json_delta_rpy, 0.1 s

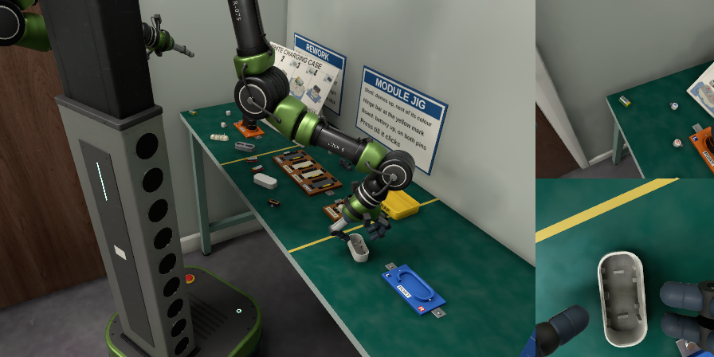R 153 -551 844, 23 4 -97, 69 -71 13, 46, tips 0 -32 129, 12 31 131, -12 31 131. L 304 267 1121, 67 47 -57, 58 -82 0, 126, tips 0 75 145, 12 -74 147, -12 -74 147. Base. Camera -626 -841 1551, 67 50 -55, 60 -80 1

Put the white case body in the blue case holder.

{"right": {"position": {"x": 0.3, "y": -0.4, "z": -5.2}, "rotation": {"roll": 1.8, "pitch": 0.4, "yaw": 0.0}}}
